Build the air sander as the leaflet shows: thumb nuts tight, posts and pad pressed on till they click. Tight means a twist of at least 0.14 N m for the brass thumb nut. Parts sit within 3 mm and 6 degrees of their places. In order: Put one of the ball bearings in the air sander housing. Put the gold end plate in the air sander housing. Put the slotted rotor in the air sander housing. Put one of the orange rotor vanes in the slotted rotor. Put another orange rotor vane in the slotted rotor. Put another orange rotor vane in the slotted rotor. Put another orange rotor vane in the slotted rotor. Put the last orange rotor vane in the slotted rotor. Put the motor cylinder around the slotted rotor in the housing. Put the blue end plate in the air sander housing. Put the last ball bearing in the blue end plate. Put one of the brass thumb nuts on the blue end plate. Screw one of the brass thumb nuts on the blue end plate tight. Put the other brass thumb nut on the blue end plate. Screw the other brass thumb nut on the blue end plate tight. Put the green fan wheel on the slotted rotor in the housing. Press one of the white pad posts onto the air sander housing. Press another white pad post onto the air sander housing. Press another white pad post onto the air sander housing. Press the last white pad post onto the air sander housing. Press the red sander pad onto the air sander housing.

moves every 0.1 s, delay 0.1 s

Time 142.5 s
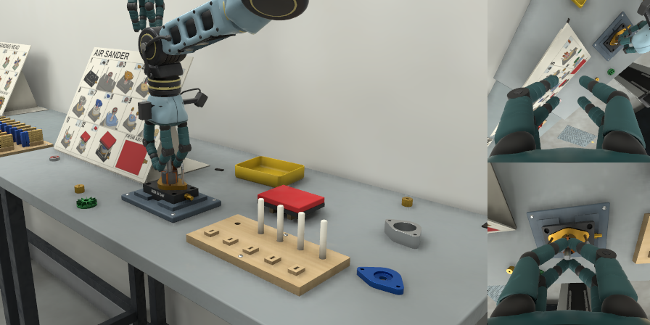C517 R462575489497600505563505423000t519492630i519506631m481505630r481494630e510493432 L446513544500600500491500400028t518522631i519478631m481478631r481522631e370454553

hold
hold
hold
hold
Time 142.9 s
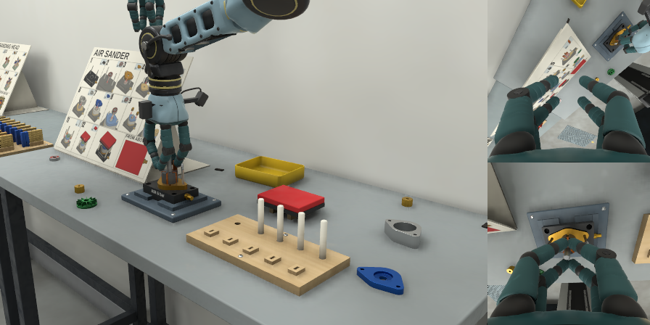C517 R462574489497600505563505423000t519492630i519506631m481505630r481494630e511492432 L447513544500600500491500400028t518522631i519478631m481478631r481522631e370454553

hold
R501500499
hold
hold
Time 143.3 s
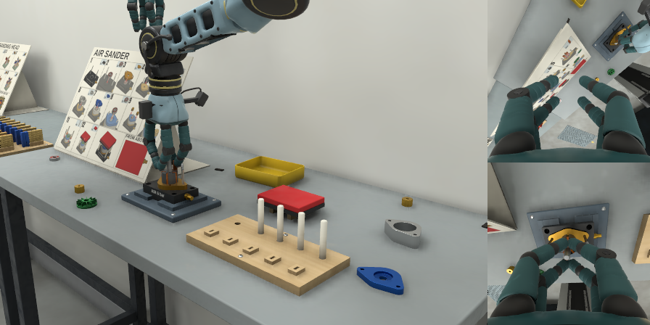C517 R462574489497600505563505423000t519492630i519506631m481505630r481494630e511492432 L446513544500600500491500400028t518522631i519478631m481478631r481522631e370454553

R499500499
hold
R499500498
R500500498
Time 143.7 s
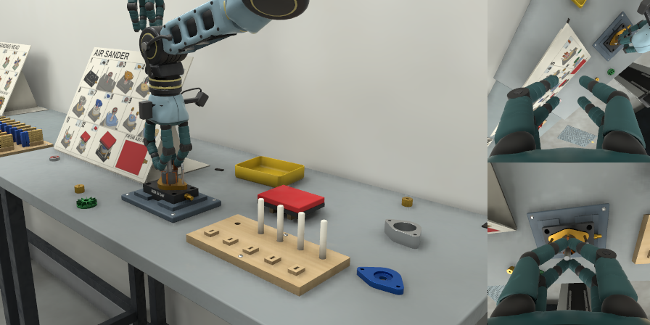C517 R462574489497600505563505423000t519492630i519506631m481505630r481494630e511492432 L446513544500600500491500400028t518522631i519478631m481478631r481522631e370454553

R501500498
hold
R501500499
R500501499
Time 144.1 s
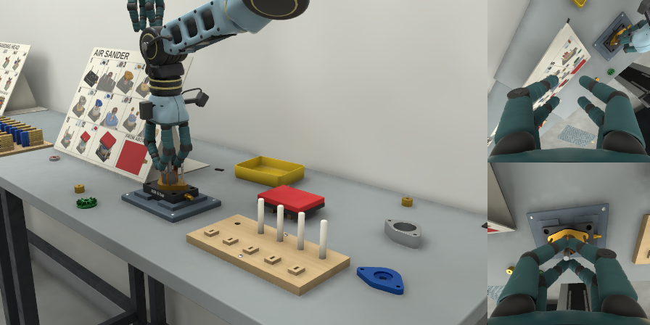C517 R462574489497600505563505423000t519492630i519506631m481505630r481494630e511492432 L446513544500600500491500400028t518522631i519478631m481478631r481522631e370454553

R499502499500500501500
R498503498
R498503498
hold
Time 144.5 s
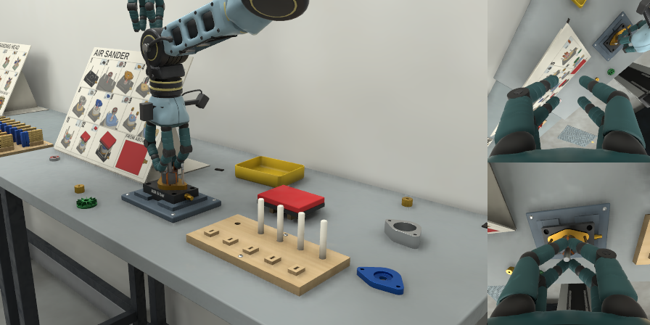C517 R462575489497600504563506423000t519492630i519506631m481505630r481494630e510493432 L447513544500600500491500400028t518522631i519478631m481478631r481522631e370454553

R499501498
hold
hold
Rt500505498i500490495m500491496r500509496
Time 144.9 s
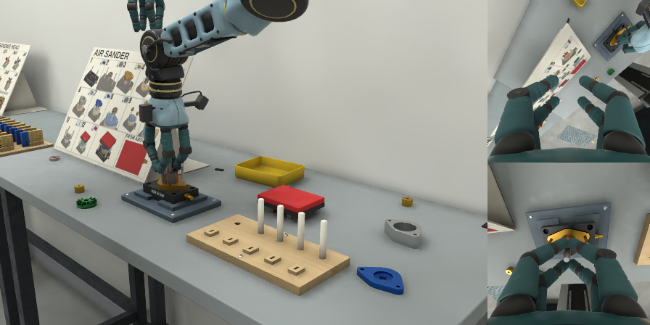C517 R462575488496600505563506423000t519492630i519506631m481505630r481494630e510493432 L446513544500600500491500400028t518522631i519478631m481478631r481522631e370454553

Rt500501499i500498499m500498499r500502499
Rt500498500i500502500m500502500r500498500
Rt500497500i500504500m500504500r500496500
hold
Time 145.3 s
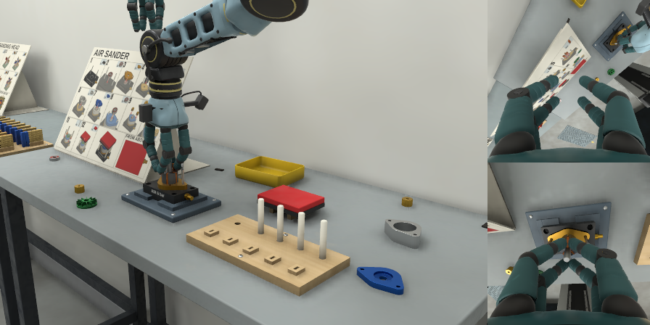C517 R462575489497600504563506423001t519489630i519507631m481508631r481492631e510493432 L446513544500600500491500400028t518522631i519478631m481478631r481522631e370454553

hold
hold
Ri500504501
hold
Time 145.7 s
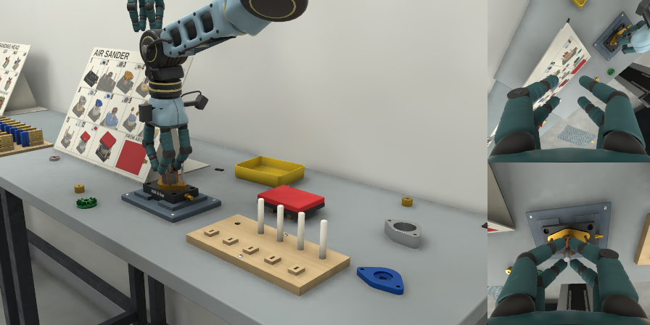C517 R462575489497600504563506423003t519488630i519507630m481510631r481490631e510493432 L446513545500600500491500400028t518522631i519478631m481478631r481522631e370454553

Ri500505502
Rt500501500
Ri500506502
hold
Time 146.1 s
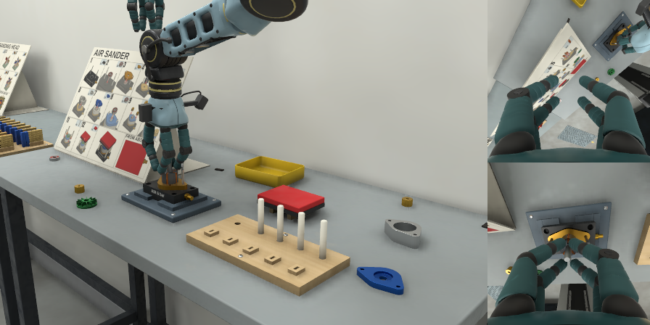C517 R462575489497600504563506423003t519489630i519508630m481510631r481490631e510493432 L446513545500600500491500400028t518522631i519478631m481478631r481522631e370454553

Ri500506502
Ri500507502
R500494498
R501486498t500498500i500511502m500503500r500496500
R501474497t500485500i500526500m500517500r500484500
R503465497500498500500t500478501i500526499m500524500r500477500
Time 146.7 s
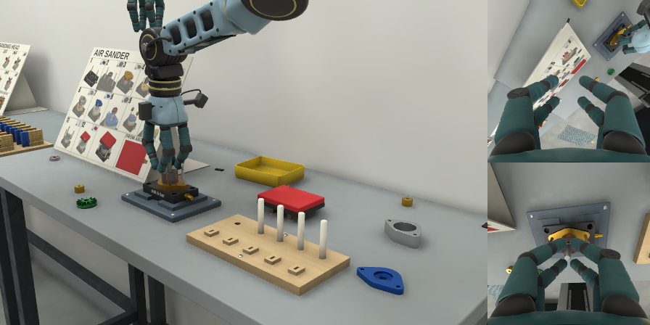C517 R462573488496600505563506423011t519488630i519515632m481511631r481488631e511492431 L446513544500600500491500400028t518522631i519478631m481478631r481522631e370454553

R511462494500496500500
R523464490500492500500t500489500i500509499r500488500
R541472483499488499500i500501500m500505500
R558480476499483499500i500498500
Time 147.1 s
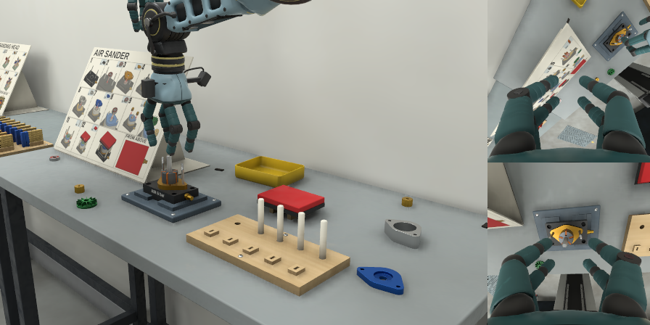C517 R466561487496600505567506426053t519467631i519537631m481533631r481468631e517485426 L446513545500600500491500400028t518522631i519478631m481478631r481522631e370454553

R570489471499479499500i500497500
R577496467499475499500i500498500
R580501466499472499500
R581503466499470499500
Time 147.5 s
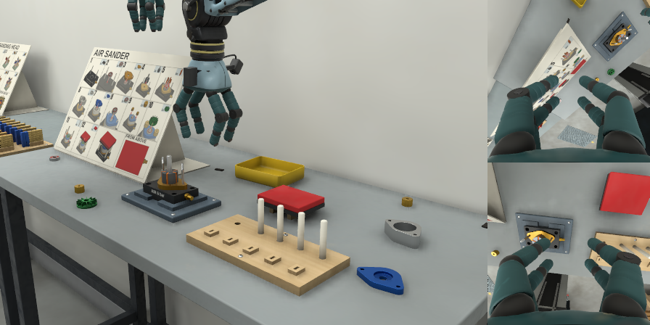C517 R489558478496600503583505444052t519466631i519534631m481534631r481467631e524477409 L447513544500600500491500400028t518522631i519478631m481478631r481522631e370454553

R581504466499469498500
R581504467499468498500
R581504467499468498500
R581504467499467498500e500489478
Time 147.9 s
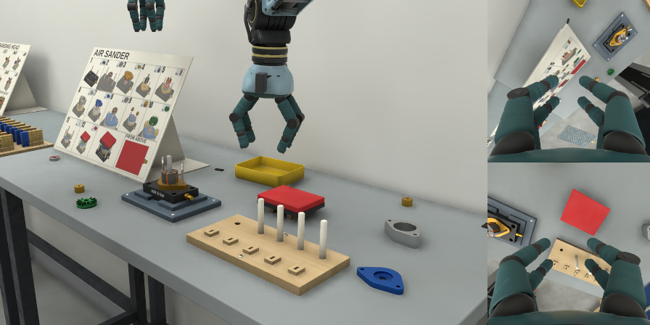C517 R515559467497600501597503476052t519466631i519534631m481534631r481467631e525473396 L447512544500600500491500400028t518522631i519478631m481478631r481522631e370454553

R580505466500468498500
R580506466500469498500
R578510467500471498500
R575516468500474498500
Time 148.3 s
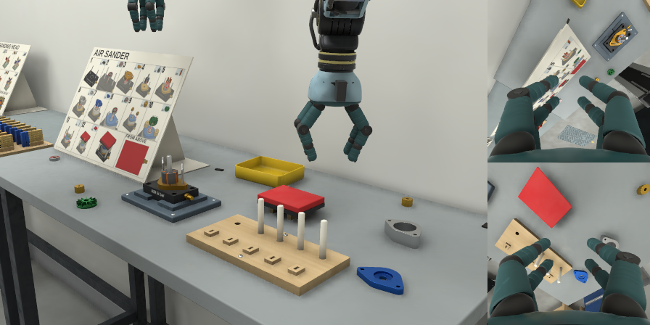C517 R542561457497600500599502511052t519466631i519534631m481534631r481467631e525471390 L447512544500600500491500400028t518522631i519478631m481478631r481522631e370454553

R564526473500478498500
R551534478500482498500
R533538486500486497500
R518537492500490498500
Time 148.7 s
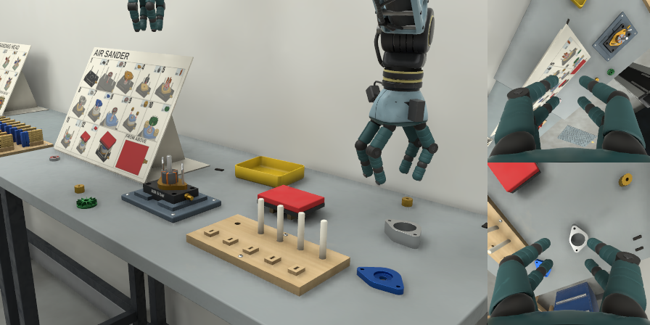C517 R563570448498600500594502535052t519466631i519534631m481534631r481467631e524477395 L447512544500600500491500400028t518522631i519478631m481478631r481522631e370454553

R507531497
R501522499
R499513500
R498506500
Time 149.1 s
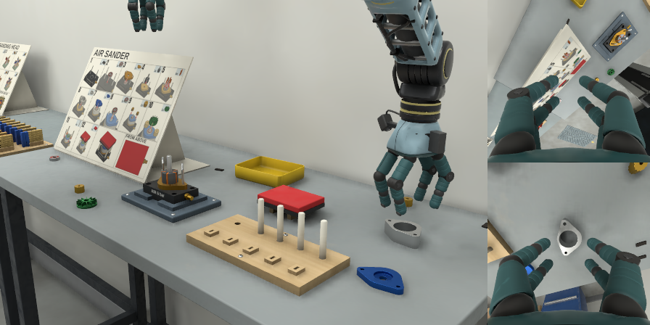C517 R566580447499600500591501541052t519466631i519534631m481534631r481467631e523482400 L447512544500600500491500400028t518522631i519478631m481478631r481522631e370454553

hold
hold
hold
hold
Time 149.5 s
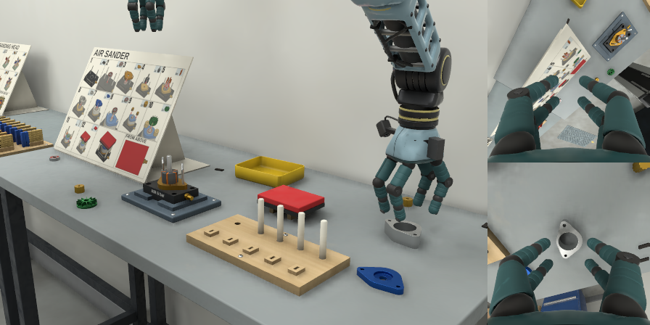C517 R566581447500600500591500541052t519466631i519534631m481534631r481467631e523482400 L447512544500600500491500400028t518522631i519478631m481478631r481522631e370454553

hold
R498499500
hold
R498499501
R498499500
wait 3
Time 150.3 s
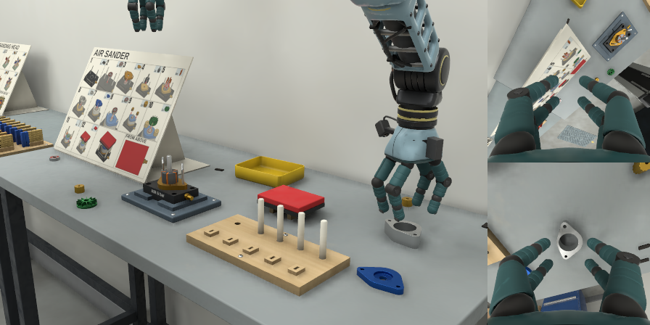C517 R566581447500600500591500541052t519466631i519534631m481534631r481467631e523482400 L447512544500600500491500400028t518522631i519478631m481478631r481522631e370454553

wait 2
R498506501501499499500
R498514502
R498522503
R499525502
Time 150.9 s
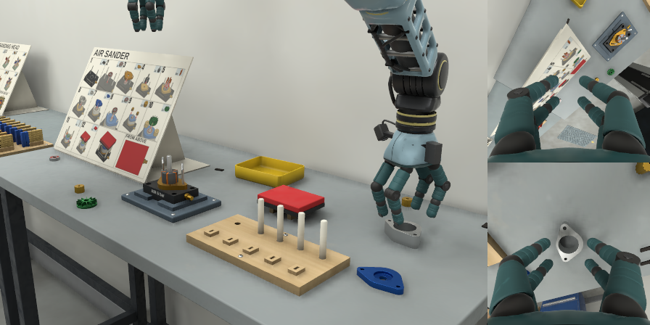C517 R566584448500600500591500542052t519466631i519534631m481534631r481467631e522485402 L447512544500600500491500400028t518522631i519478631m481478631r481522631e370454553

R498522501
R499516500
R498509499
R498504499
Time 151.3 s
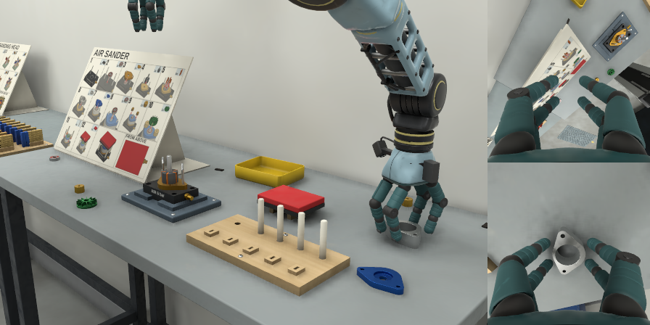C517 R566591448500600501591500542052t519466631i519534631m481534631r481467631e520489406 L447513544500600500491500400028t518522631i519478631m481478631r481522631e370454553

hold
Rt500506500i500494500m500494500r500506500
Rt500512500i500488500m500488500r500512500
Rt500512500i500488500m500488500r500512500
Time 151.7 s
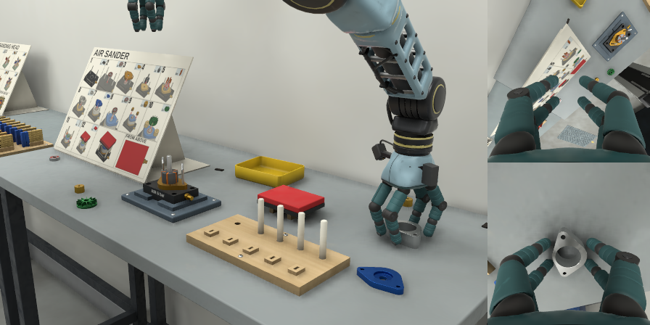C517 R566591448500600501591499542042t519471631i519530631m481529631r481471631e520490407 L447512544500600500491500400028t518522631i519478631m481478631r481522631e370454553

Rt500502499i500496499m500495499r500505499
Rt500508497i500487496m500486496r500514496
Rt500516494i500475491m500474490r500525490
Rt500521493i500469487m500468486r500532486
hold
Rr500530487
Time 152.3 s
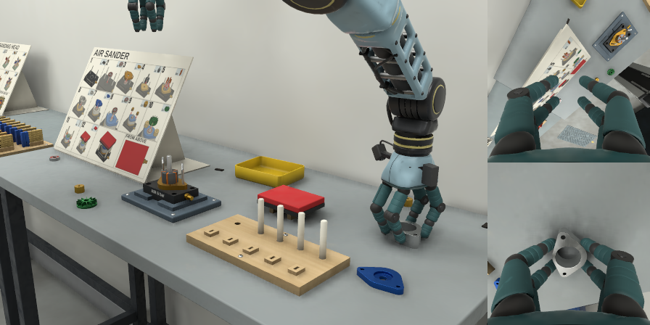C517 R566592448500600501591499542032t519476630i519524630m481524631r481476631e520490407 L447512544500600500491500400028t518522631i519478631m481478631r481522631e370454553

hold
Rt499518494
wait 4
R499497499
hold
hold
hold
R498490500500501500500
R498481500500503500500
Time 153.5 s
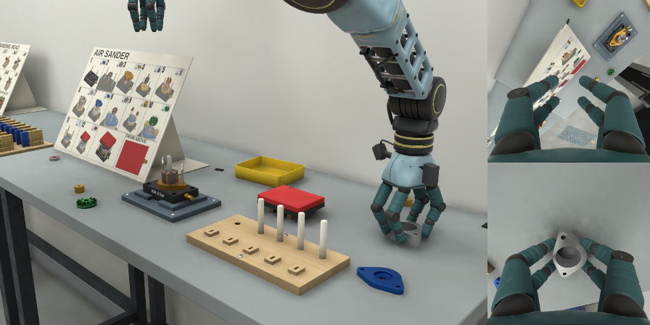C517 R566591448500600501591499542032t519476630i519524630m481525631r481476631e520489406 L447512544500600500491500400028t518522631i519478631m481478631r481522631e370454553

R496467500500509500500
R494455501500515500500
R488449503500520500500
R483448506500523500500e508468478
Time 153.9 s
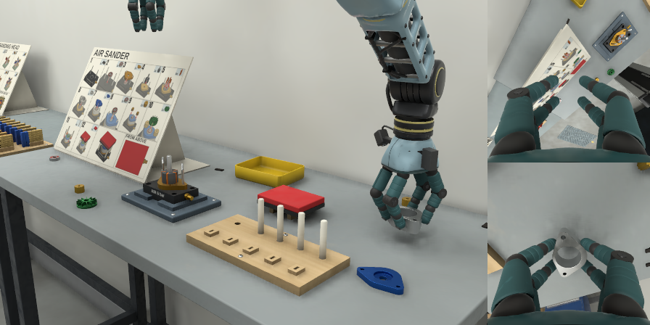C517 R565581448501600501595499532032t519476630i519524630m481525631r481476631e523481399 L447513544500600500491500400028t518522631i519478631m481478631r481522631e370454553

R477453508500525500500
R473459510500526500500
R469467511500526501500
R467473513500526501500
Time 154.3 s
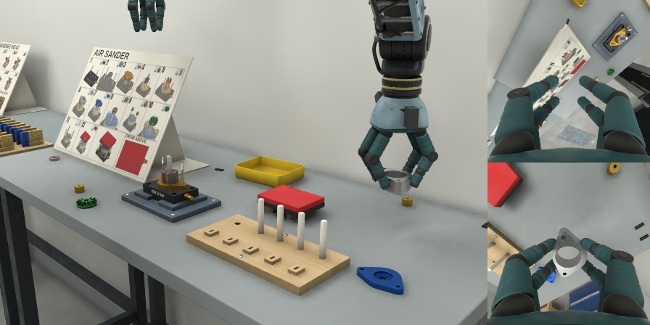C517 R558567451502600501600498505032t519476630i519524630m481524631r481476631e525473392 L447512544500600500491500400028t518522631i519478631m481478631r481522631e370453553

R465479514500526501500
R464484514500526501500
R464488514500526501500
R464491514500526501500
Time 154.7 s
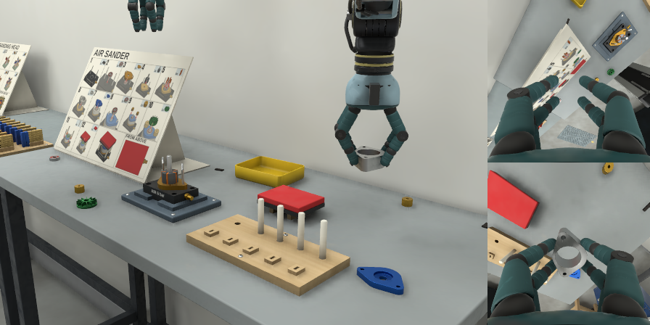C517 R547560456501600500597499476032t519476630i519524630m481525631r481476631e525470390 L447512544500600500491500400028t518522631i519478631m481478631r481522631e370453553

R464494514500526500500
R465495513500525500500
R465496513500525500500
R466497513500525501500
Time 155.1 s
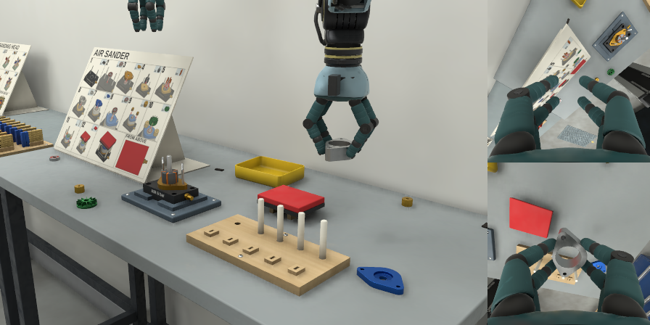C517 R536558460501600500586499449032t519476630i519524630m481525631r481476631e525471392 L447512544500600500491500400028t518522631i519478631m481478631r481522631e370453553

R466497513500526501500e502499514
R467497512500526500500e502499514
R467496512500526500500e501501513
R467496512500526500500
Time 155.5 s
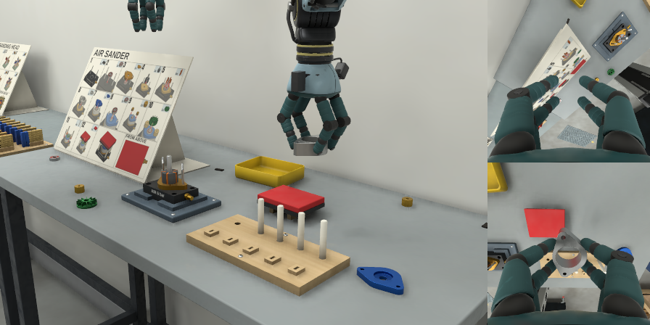C517 R526558464501600500568499426032t519476630i519524630m481525631r481476631e526471395 L447513544500600500491500400028t518522631i519478631m481478631r481522631e370454553

R467496512500526500500
R467496513501525500500
R466497513501525501500
R466497513501525501500
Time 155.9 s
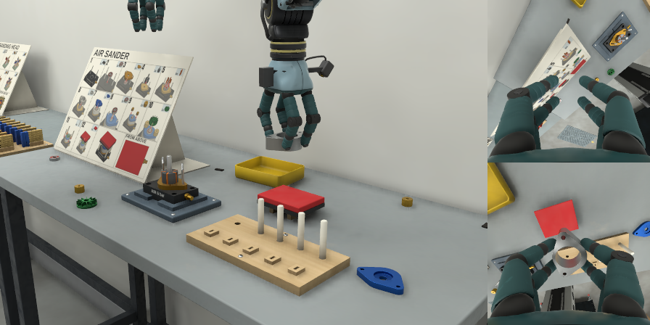C517 R515557469501600500544499410032t519476630i519524630m481525631r481476631e525472399 L447513544500600500491500400028t518522631i519478631m481478631r481522631e370453553

R466497512500525501500
R466496512500526500500
R466496512500526500500
R465496513500526500500
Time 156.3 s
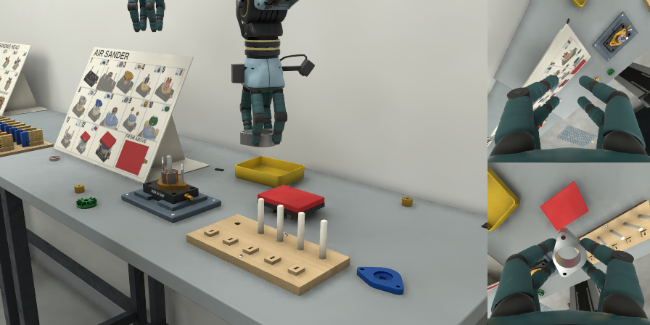C517 R504556473500600500516500401032t519476630i519524630m481525631r481476631e525475405 L447513544500600500491500400028t518522631i519478631m481478631r481522631e370453553

R465496514500525500500
R464497514500525500500e495506527
R463497514500525500500
R462497514501526500500
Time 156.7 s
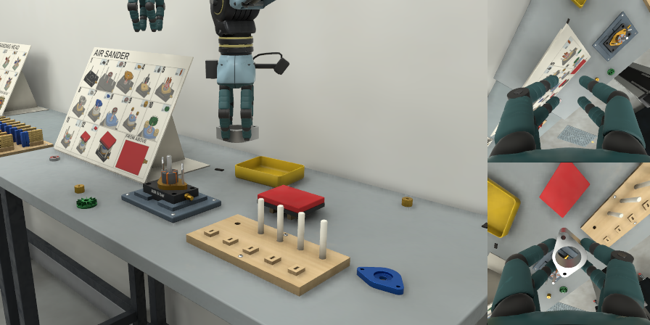C517 R493556478500600499488499401032t519476630i519524630m481525631r481476631e523477413 L447513544500600500491500400028t518522631i519478631m481478631r481522631e370453553

R460497515501526500500
R459498515501526500500
R456500517500525501500
R454504517500525501500
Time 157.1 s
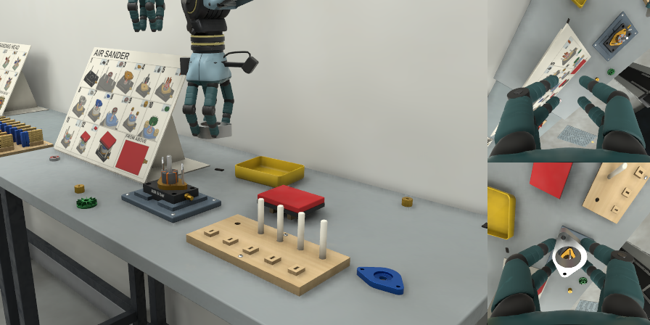C517 R480555483501600500459500409032t519476630i519524630m481525631r481476631e520481422 L447513544500600500491500400028t518522631i519478631m481478631r481522631e370453553

R454511517500524501500
R457518516501523500500
R467525511501518500500
R479528507501513500500
